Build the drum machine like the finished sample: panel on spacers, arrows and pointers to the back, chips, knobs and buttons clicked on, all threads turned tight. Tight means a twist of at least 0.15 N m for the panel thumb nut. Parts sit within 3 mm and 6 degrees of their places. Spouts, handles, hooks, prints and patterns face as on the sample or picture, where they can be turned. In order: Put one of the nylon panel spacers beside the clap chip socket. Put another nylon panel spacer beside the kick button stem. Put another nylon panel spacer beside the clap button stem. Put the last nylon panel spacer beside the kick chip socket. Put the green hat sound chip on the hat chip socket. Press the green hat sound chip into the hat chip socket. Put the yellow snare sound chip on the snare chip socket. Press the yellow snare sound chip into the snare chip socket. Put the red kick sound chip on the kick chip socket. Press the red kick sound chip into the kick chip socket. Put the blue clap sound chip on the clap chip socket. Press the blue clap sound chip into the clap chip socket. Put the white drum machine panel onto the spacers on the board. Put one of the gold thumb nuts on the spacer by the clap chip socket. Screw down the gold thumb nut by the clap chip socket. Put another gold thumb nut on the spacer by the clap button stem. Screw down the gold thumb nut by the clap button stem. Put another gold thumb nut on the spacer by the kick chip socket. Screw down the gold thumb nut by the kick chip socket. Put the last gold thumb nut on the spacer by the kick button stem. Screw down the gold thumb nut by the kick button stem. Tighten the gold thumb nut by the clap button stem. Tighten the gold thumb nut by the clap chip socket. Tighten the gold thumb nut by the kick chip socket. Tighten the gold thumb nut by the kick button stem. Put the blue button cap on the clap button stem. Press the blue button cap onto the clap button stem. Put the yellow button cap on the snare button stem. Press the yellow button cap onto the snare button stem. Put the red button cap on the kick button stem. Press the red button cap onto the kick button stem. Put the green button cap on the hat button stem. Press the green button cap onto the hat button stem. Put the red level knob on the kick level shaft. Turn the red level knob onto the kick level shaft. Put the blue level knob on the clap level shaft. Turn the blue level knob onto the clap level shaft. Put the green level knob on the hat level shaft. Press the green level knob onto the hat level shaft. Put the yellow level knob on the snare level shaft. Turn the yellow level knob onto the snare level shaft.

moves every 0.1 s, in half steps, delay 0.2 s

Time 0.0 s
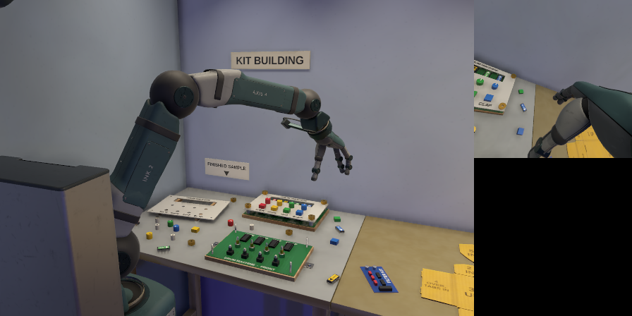C515 R566583511500600499584500555096t515488623i521606624m504606625e470520445

hold
R489500502
R473500503500496500500
R447500506500492500500
R417498510500490500500
R398498513500488500500
